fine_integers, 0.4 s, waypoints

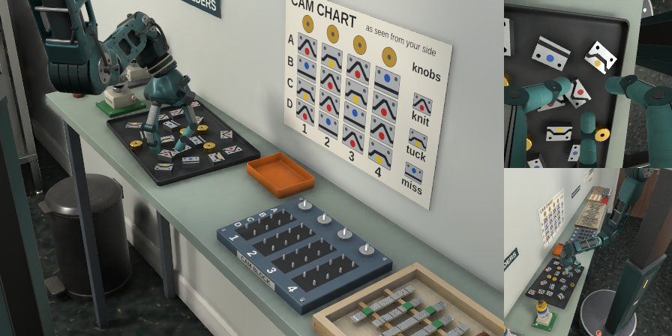R 175 294 46, -10 -24 -97, -98 -13 13, 47, tips 0 -31 153, 27 16 153, -28 16 152. Base. Camera 462 -976 729, -7 86 -50, 100 7 -1
17514,29380,4579,21854,-18957,1225,4671,0,-3146,15261,2741,1582,15263,-2759,1593,15241,0,0,0

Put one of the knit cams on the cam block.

17526,29370,2607,21858,-18969,1237,4689,0,-3155,15259,2741,1605,15258,-2761,1617,15235,-36,0,-1
